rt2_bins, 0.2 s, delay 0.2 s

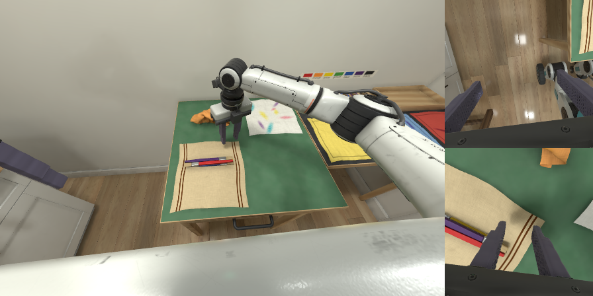R 516 -72 863, 0 0 -100, 34 -94 0, 45. L 288 367 1054, 0 0 -100, 0 -100 0, 128. Base. Head -6 54. Camera 142 -7 1323, 58 -6 -81, -10 -100 0

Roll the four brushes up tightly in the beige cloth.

0 133 124 122 128 128 101 165 128 128 128 128 128 128 0 128 128 128 128 128
